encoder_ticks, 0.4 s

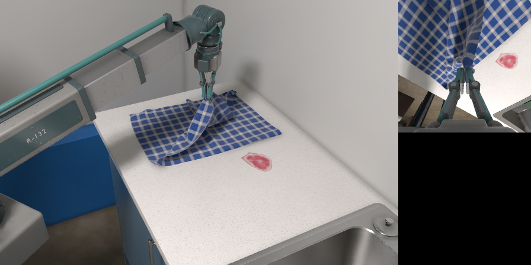R joints 20 101 136 136 0 -101 -30, 726 -242 1089, 0 -1 -100, 18 -98 1, 2. Torso joints 681. Base. Camera -268 -745 1726, 72 38 -58, 47 -88 1
2270,3202,136,136,2044,894,1707,2,681,0,0,2048

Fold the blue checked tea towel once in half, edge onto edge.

2174,3218,128,127,2047,881,1963,2,681,0,0,2048
